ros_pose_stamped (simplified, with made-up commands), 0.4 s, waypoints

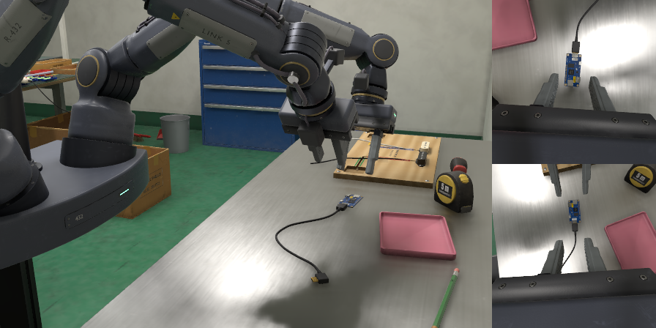R 593 68 923, 8 59 -80, 99 -14 0, 31. L 614 203 865, -6 -42 -91, -99 14 0, 46. Camera 782 -786 1179, -35 89 -30, 93 37 -1
right_pose: {position: {x: 0.5933, y: 0.0681, z: 0.9225}, orientation: {x: -0.717, y: -0.622, z: -0.237, w: 0.207}}
right_gripper: {position: 0.0305}
left_pose: {position: {x: 0.6140, y: 0.2031, z: 0.8652}, orientation: {x: 0.639, y: -0.739, z: 0.140, w: 0.164}}
left_gripper: {position: 0.0460}

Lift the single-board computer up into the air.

right_pose: {position: {x: 0.5940, y: 0.0681, z: 0.9223}, orientation: {x: -0.717, y: -0.622, z: -0.237, w: 0.207}}
left_pose: {position: {x: 0.6121, y: 0.1780, z: 0.8124}, orientation: {x: 0.639, y: -0.738, z: 0.141, w: 0.164}}
